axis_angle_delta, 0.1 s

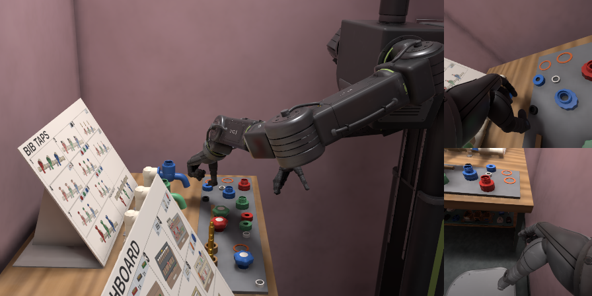R 207 -198 -25, -3 54 -84, 84 -44 -31, 81, tips 13 -10 103, 18 89 104, 3 90 105, -11 90 102, -24 88 86. L 488 -63 58, 0 0 -100, -61 79 0, 18, tips 14 -18 90, 14 -61 92, 6 -37 62, -8 -34 55, -18 -32 50. Camera 573 1100 570, -11 -94 -33, -99 10 3

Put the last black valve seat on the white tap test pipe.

right position: 0.0 0.0 0.0; rotation: -0.55 -0.47 0.69 0.1
left position: -0.3 -0.1 -1.3; rotation: 0.06 0.07 1.00 2.0; gripper: 1.8; thumb: 0.0 0.0 0.0; index: 0.0 0.0 0.0; middle: 0.0 0.0 0.0; ring: 0.0 0.0 -0.1; little: 0.0 0.0 0.0
